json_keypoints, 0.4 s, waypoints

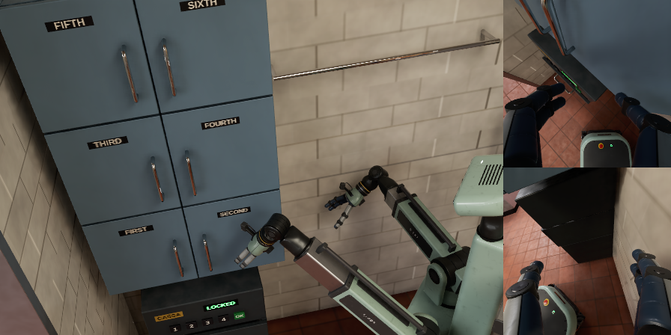R 558 -270 816, 49 59 -64, 63 -75 -21, 126, tips 0 -75 146, 12 74 147, -12 74 147. L 612 217 1025, 54 -5 -84, -6 -100 3, 74, tips 0 51 146, 12 -40 147, -12 -40 147. Camera -144 1094 2299, 49 -61 -62, -82 -57 -9
{"right": {"points": [499.0, -340.6, 893.0, 511.9, -215.3, 830.8, 603.8, -324.8, 800.8], "thumb": [0.0, -74.9, 145.6], "index": [11.5, 73.6, 146.7], "middle": [-11.5, 73.6, 146.7]}, "left": {"points": [547.4, 223.2, 1125.9, 609.8, 170.0, 1026.6, 615.1, 263.4, 1023.9], "thumb": [0.0, 50.6, 145.8], "index": [11.5, -40.1, 146.7], "middle": [-11.5, -40.1, 146.7]}}

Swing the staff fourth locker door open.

{"right": {"points": [495.6, -341.3, 889.3, 508.0, -216.6, 825.9, 599.6, -326.4, 796.1]}, "left": {"points": [545.7, 249.1, 1176.6, 637.9, 197.8, 1105.8, 644.7, 280.4, 1103.5], "thumb": [0.0, 47.1, 145.8], "index": [11.5, -36.1, 146.7], "middle": [-11.5, -36.1, 146.7]}}
